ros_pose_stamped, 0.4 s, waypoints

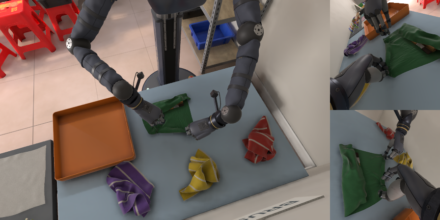R 470 -233 67, -1 0 -100, 64 77 -1, 34, tips 15 22 124, 24 70 126, 6 71 126, -10 40 66, -21 39 60. L 561 -71 21, -13 0 -99, -1 100 0, 0, tips 20 -53 122, 23 -69 125, 6 -55 124, -10 -43 56, -22 -42 50. Base. Camera 829 -262 847, -44 10 -89, 28 96 -3
right_pose: {position: {x: 0.4700, y: -0.2334, z: 0.0668}, orientation: {x: -0.339, y: -0.941, z: 0.004, w: 0.004}}
right_gripper: {position: 0.0336}
right_thumb: {thumb_x: 0.0154, thumb_y: 0.0220, thumb_z: 0.1245}
right_index: {index_x: 0.0238, index_y: 0.0704, index_z: 0.1256}
right_middle: {middle_x: 0.0065, middle_y: 0.0708, middle_z: 0.1256}
right_ring: {ring_x: -0.0098, ring_y: 0.0402, ring_z: 0.0658}
right_little: {little_x: -0.0210, little_y: 0.0390, little_z: 0.0597}
left_pose: {position: {x: 0.5613, y: -0.0707, z: 0.0213}, orientation: {x: 0.005, y: -0.998, z: 0.001, w: 0.064}}
left_gripper: {position: 0.0000}
left_thumb: {thumb_x: 0.0195, thumb_y: -0.0532, thumb_z: 0.1217}
left_index: {index_x: 0.0232, index_y: -0.0687, index_z: 0.1248}
left_middle: {middle_x: 0.0058, middle_y: -0.0545, middle_z: 0.1244}
left_ring: {ring_x: -0.0104, ring_y: -0.0426, ring_z: 0.0555}
left_little: {little_x: -0.0219, little_y: -0.0418, little_z: 0.0505}
base: {forward: 0.0000, left: 0.0000, turn_left: 0.000}

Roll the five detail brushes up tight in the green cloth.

right_pose: {position: {x: 0.4623, y: -0.2314, z: 0.0590}, orientation: {x: -0.442, y: -0.896, z: 0.015, w: 0.019}}
right_gripper: {position: 0.0095}
right_thumb: {thumb_x: 0.0154, thumb_y: 0.0333, thumb_z: 0.1241}
right_index: {index_x: 0.0235, index_y: 0.0584, index_z: 0.1253}
right_middle: {middle_x: 0.0065, middle_y: 0.0586, middle_z: 0.1253}
right_ring: {ring_x: -0.0099, ring_y: 0.0403, ring_z: 0.0657}
right_little: {little_x: -0.0211, little_y: 0.0394, little_z: 0.0592}
left_pose: {position: {x: 0.5613, y: -0.0707, z: 0.0212}, orientation: {x: 0.005, y: -0.998, z: 0.001, w: 0.064}}
left_thumb: {thumb_x: 0.0168, thumb_y: -0.0602, thumb_z: 0.1184}
left_index: {index_x: 0.0228, index_y: -0.0661, index_z: 0.1240}
left_middle: {middle_x: 0.0054, middle_y: -0.0499, middle_z: 0.1218}
left_ring: {ring_x: -0.0107, ring_y: -0.0427, ring_z: 0.0555}
left_little: {little_x: -0.0210, little_y: -0.0410, little_z: 0.0511}
